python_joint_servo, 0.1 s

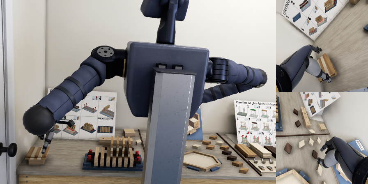R joints 78 66 -119 128 28 -33 50, 389 -186 991, 0 0 -100, 73 68 0, 15, tips 15 26 124, 15 68 126, 6 43 74, -10 40 66, -21 39 59. L joints -56 34 30 122 31 -43 2, 253 481 933, -5 22 -98, -100 -4 4, 96, tips 15 12 123, 24 -106 124, 6 -106 125, -10 -40 66, -21 -39 60. Torso joints 877. Base. Camera -907 236 1491, 96 -15 -22, -13 -99 9
right.servo_j([1.369, 1.146, -2.081, 2.226, 0.496, -0.579, 0.866])
right.gripper.move(0.015)
right.move_thumb(0.015, 0.026, 0.124)
right.move_index(0.015, 0.068, 0.126)
right.move_middle(0.006, 0.043, 0.074)
right.move_ring(-0.010, 0.040, 0.066)
right.move_little(-0.021, 0.039, 0.059)
left.servo_j([-0.970, 0.589, 0.530, 2.135, 0.537, -0.746, 0.032])
left.gripper.move(0.096)
left.move_thumb(0.015, 0.012, 0.123)
left.move_index(0.024, -0.106, 0.124)
left.move_middle(0.006, -0.106, 0.125)
left.move_ring(-0.010, -0.040, 0.066)
left.move_little(-0.021, -0.039, 0.060)
torso.move(0.877)
base.move(0.000, 0.000, 0.000)

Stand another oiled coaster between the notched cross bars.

right.servo_j([1.368, 1.147, -2.081, 2.226, 0.495, -0.578, 0.866])
right.move_index(0.015, 0.068, 0.125)
left.servo_j([-0.967, 0.585, 0.523, 2.130, 0.520, -0.738, 0.036])
left.gripper.move(0.095)
